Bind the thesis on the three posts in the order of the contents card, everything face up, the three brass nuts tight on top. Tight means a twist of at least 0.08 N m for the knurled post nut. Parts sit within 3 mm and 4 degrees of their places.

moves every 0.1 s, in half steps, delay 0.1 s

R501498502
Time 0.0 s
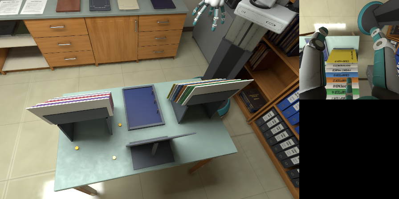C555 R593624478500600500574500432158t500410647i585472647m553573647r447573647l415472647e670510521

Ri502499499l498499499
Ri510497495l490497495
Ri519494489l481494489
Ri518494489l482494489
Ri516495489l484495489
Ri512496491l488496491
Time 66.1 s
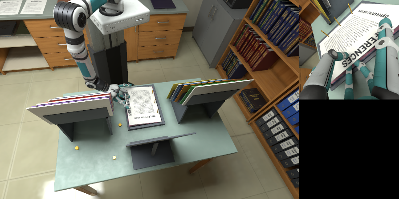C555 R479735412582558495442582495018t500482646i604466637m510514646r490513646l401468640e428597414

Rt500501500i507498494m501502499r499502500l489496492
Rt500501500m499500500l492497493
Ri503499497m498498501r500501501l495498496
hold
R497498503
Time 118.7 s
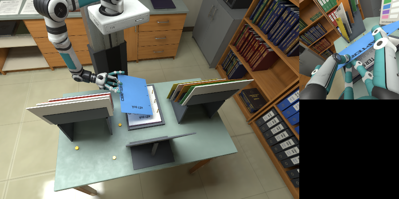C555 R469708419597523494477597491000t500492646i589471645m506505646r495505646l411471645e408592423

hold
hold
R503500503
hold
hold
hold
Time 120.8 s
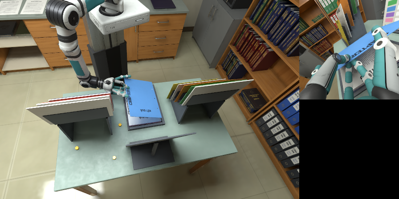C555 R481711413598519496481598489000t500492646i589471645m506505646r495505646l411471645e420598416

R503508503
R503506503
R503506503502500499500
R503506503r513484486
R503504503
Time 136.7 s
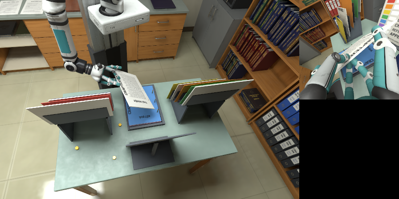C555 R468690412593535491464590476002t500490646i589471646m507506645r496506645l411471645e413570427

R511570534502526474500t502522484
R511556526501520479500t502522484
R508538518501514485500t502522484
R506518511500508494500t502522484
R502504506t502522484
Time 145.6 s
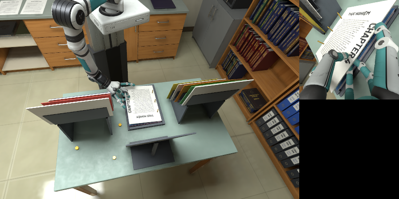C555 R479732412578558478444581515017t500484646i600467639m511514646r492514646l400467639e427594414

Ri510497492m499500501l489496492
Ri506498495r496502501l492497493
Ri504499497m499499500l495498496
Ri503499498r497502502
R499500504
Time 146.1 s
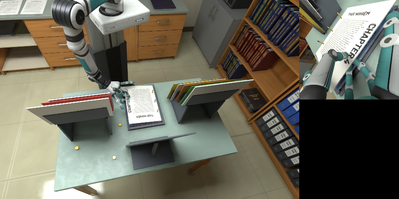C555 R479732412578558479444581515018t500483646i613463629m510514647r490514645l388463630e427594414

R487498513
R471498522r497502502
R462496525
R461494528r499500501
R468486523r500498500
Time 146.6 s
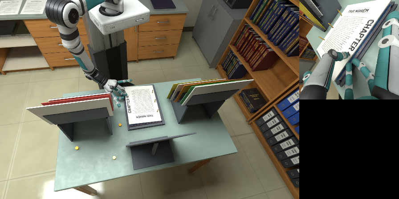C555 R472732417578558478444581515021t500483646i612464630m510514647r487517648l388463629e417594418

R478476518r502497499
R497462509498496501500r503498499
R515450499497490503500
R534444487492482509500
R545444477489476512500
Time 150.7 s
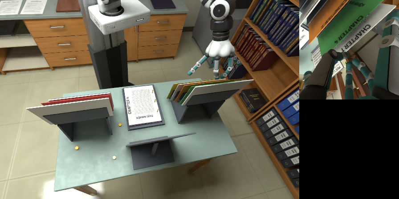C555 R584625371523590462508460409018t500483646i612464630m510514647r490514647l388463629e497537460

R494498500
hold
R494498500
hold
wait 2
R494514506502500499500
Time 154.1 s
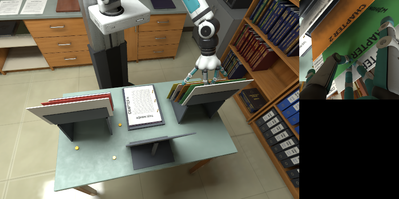C555 R581647376524590464509461408000t500494644i604466637m506506647r495506647l394466635e499540458

hold
hold
R498476494507498502500
R496454489516498503500
R488438483520496502500m485481483r515481483
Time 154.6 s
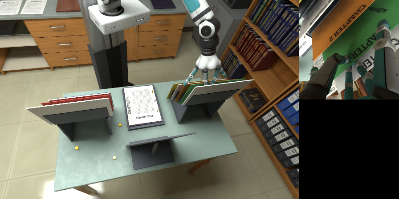C555 R581644375523592467510464407000t500494645i600467640m506506647r495506647l400468640e499540457

R475436481518496503500
R446448477511498503500
R419464476
R400476476502500499500
R391482476
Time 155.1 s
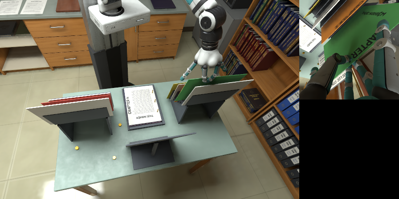C555 R571632371522595478512475404000t500494645i600467640m506506647r495506647l400468640e492537456

R389488475
R389492475
R387494476
R387496476
R387496476
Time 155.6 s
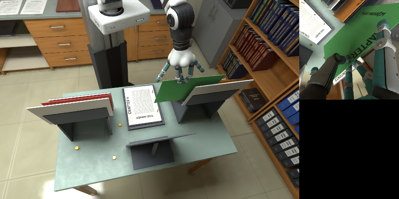C555 R542630364522595478512475404000t500494645i600467640m506506647r495506647l400468640e478529458

R387496476
R387496476
R390494479
R406498489508504499500m484482484
R424498499514508498500
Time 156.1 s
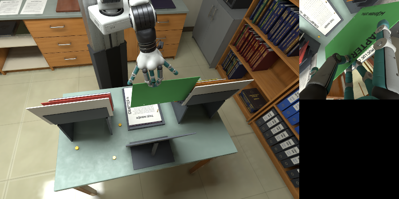C555 R509629358523595479512476404000t500494645i600467640m506506647r495506647l400468640e466526458

R447502513522512497500
R464502524528516497500
R473504532534518495500
R474506538535518493500
R477506539534518493500
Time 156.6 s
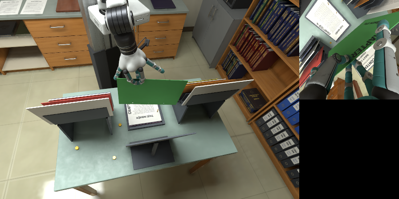C555 R498630363525597500498500400000t500493645i600467640m505505647r495505646l400468640e462528454

R476508543534518493500
R478508547535516491500
R476510550534516489500
R477512554534518487500m484484484r515484484
R477514560534518487500
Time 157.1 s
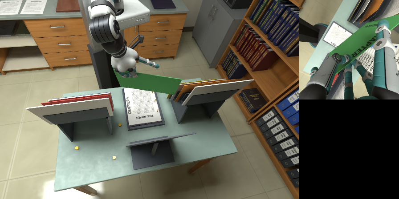C555 R492633376535590524484532407000t500493645i600467640m505505647r494505646l400468640e459529451

R479516566531518486500
R481520569530518482500
R477528573527518479500
R475540573526518477500t500520486r515484486
R475554571524520475500
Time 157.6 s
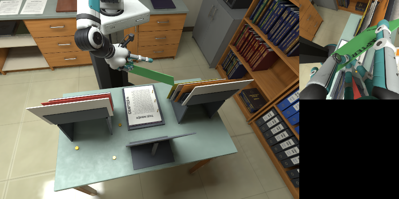C555 R487639394555574539476559422000t500493646i600467640m505505646r494505646l400468640e453530450

R474566567522520476500
R471576558522520478500
R471580545525522479500
R472584536524526484500
R473586532523528486500
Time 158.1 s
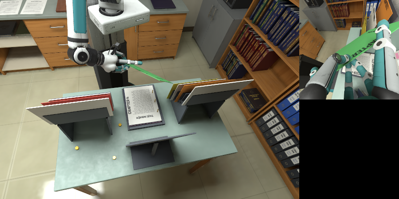C555 R481658409576551540477579443000t500492646i600467640m505505646r494504646l400468640e442541437

R474588530519530487500
R476588525517532488500t500521485m485484485r516485486
R478584522515532489500
R477582520515532489500
R476582518515534489500
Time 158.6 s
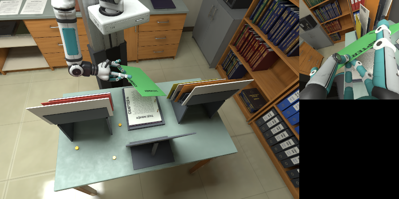C555 R475681415591535523474590465000t500492646i600467640m505505647r494504647l400468640e425563425

R478582516516534491500
R478582518516532491500
R480580517516530491500
R485564513513526494500
R492544509509518495500
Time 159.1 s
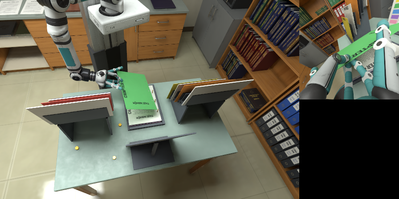C555 R469703418597524500476596487000t500492646i600467640m505505647r494504647l400468640e410588423

R497522505r514484485
R499506504502502499500
hold
hold
R501498502498500501500
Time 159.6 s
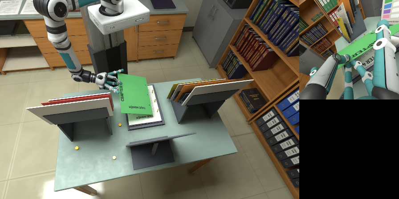C555 R469707419597523495477597492000t500492646i600467640m505505646r494504646l400468640e408591423

Rt500522484m486485486r515484485
R510500497
R522504491495500497500
R533508485492498496500
R537510479492498496500
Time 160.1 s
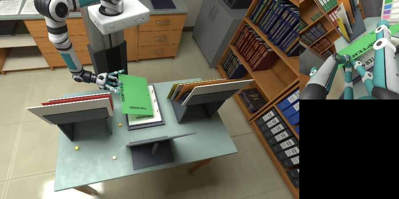C555 R472708418597522494478597489000t500492646i600467640m505505646r494504646l400468640e412593421

R539508479492498496500
R534508483494498496500
R523506488495498497500
R511502496
R503498501
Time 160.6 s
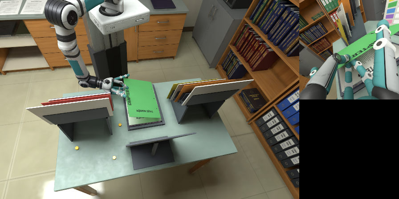C555 R480711412598519496480597484000t500492646i600467640m505505646r494504646l400468640e419597417

Rm487485487r516484484
hold
hold
R501498502
R503498503
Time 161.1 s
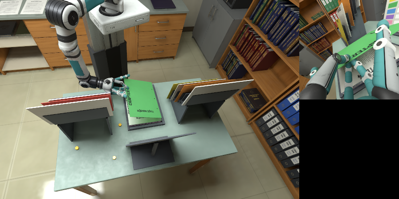C555 R480711412598519495480597484000t500492646i600467640m505505647r495504646l400468640e419597417

hold
hold
hold
R501500504
R503504503502502499500
R503506503
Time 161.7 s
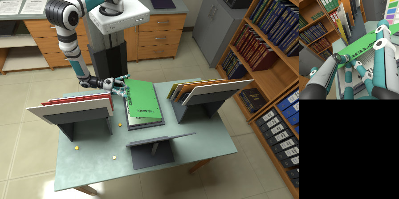C555 R481711413598519495480597484000t500492646i600467640m505505647r495504646l400468640e419597417

R503506503m487486488r516483483
R503506503
R503506503
R503506503
R503506503
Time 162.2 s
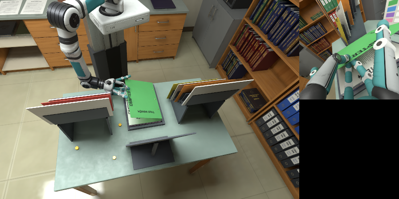C555 R481713413598519495480597485000t500492646i600467640m505505647r495504646l400468640e420599416

R503506501
R501506502502500499500
R499512503503500503500
R494518502502500506500
R494526500501500508500
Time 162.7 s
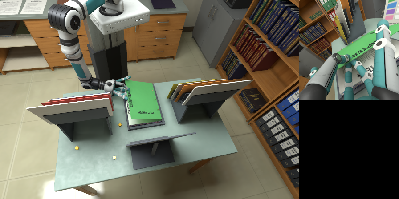C555 R481717413598521495478597486000t500492646i600467640m505505647r495504646l400468640e420601416

R494532500501500510500
R496534501503500510500
R496536501503502510500m488486488r517483482
R496534501503502510500
R496528501503500510500
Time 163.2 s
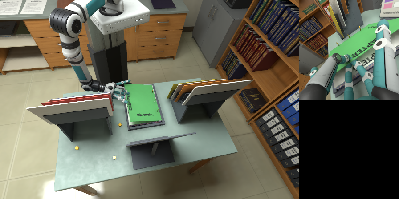C555 R480726413596529495471595489000t500493646i600467640m506505647r495505646l400468640e420605416

R498516501
hold
hold
hold
R501500502501500508500
R501500502501502516500t501520485r517481481
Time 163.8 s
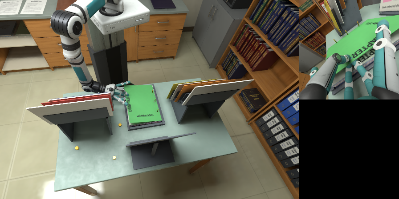C555 R480729413594532496467594490000t500493645i600467640m506506647r495505647l400468640e421606416

R501500502500500519500
R501500504500500521500
R501502502500500521500
R501502502502500520500
R501500502502500518500
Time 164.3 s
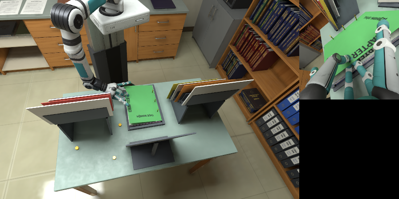C555 R480730412587549496451587491000t500494645i600467640m506506647r495505647l400468640e425597414

R501500502501500516500t501514491m490488491r514484486
R501500502499500511500t500505497m497496497r505494496
Rt500499500m500500499r500499500
Rm500500499r500500499
Rt500499500m500500499r500500499
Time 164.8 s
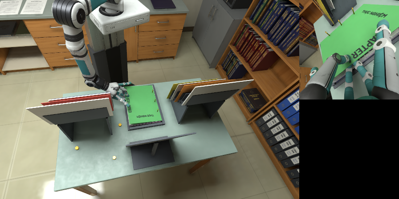C555 R479731412582557496443582492002t500493645i600467640m507508648r494507648l400468640e428593414

Rt500499500
Rt500497500m501501499r499501499
Rt500492500i504499497m504505499r497505499l496499497
Rt500489501i507498495m504506499r497505499l491497493
Rt500493501
Rt500498501i506498495m501502500l495498496
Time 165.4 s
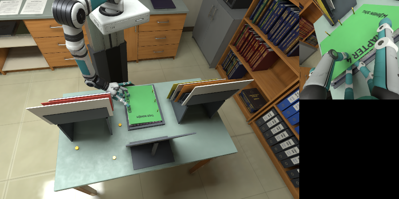C555 R479731412582557496443582492018t500482646i605466636m511514647r491513647l394466636e428593414

Rl496499496
Rm499499500l496499496
Ri504499497
hold
Ri504499496
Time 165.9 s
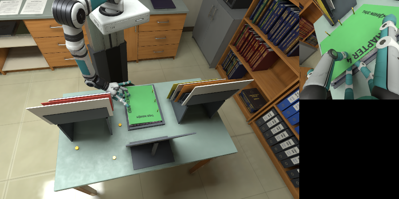C555 R479731412582557496443582492019t500483646i609465633m510515647r490514647l393465635e428593414

Ri503499497
R497498503i503499497m499499500
R484498509
R470496516m499498499
R461496521
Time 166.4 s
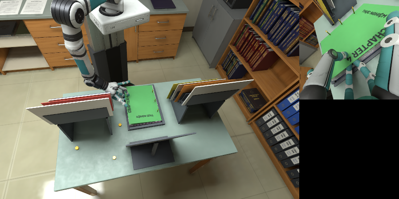C555 R476730414582557496443582492018t500483646i613464629m510514647r490514647l393465635e424593415

R459492522m500499499
R472478518
R485460511
R488452502494494506500
R482450491487488511500m500501501
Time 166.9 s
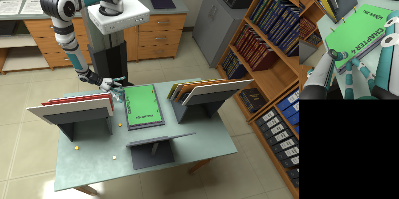C555 R469723417581558496442580489018t500483646i613464629m510513646r490514647l393466635e418585419

R475448483483482514500
R469446481480478515500
R466444480476476516500
R463442478475476519500
R463442478476478518500
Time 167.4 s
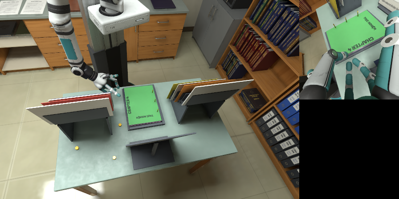C555 R460709412572569498435566462018t500483646i613464629m510514647r490514647l393466635e421565426

R465442478476478516500
R465444478476478516500
R463444478476478518500
R463446476476476518500
R464446474476476518500
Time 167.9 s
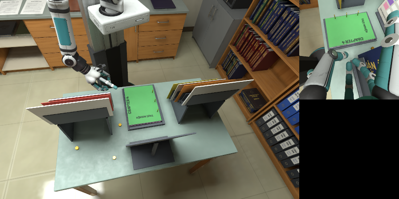C555 R451696406561579495436546439018t500483646i613464629m510514647r490514647l393466635e424550434

R465448471476478518500
R466450467476478518500
R465454465476476518500
R465456463478476518500
R467456462478476518500
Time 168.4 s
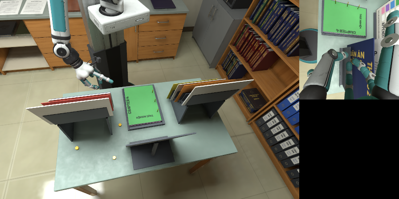C555 R440682396548587489448518417018t500483646i613464629m510514647r490514647l393466635e429537446

R466456461478476518500
R466458459479476519500
R466460459477476520500
R466460459477476520500
R466460459479476519500
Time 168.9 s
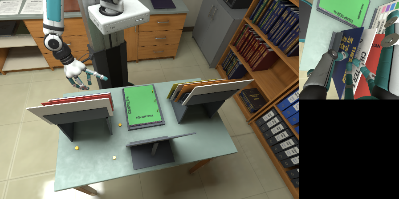C555 R430671384535591480468492406018t500483646i613464629m510514647r490514647l393466635e433532452

R465460457479476519500
R465462457479476519500
R466462459481476519500
R465460457481474519500
R466460459481476519500
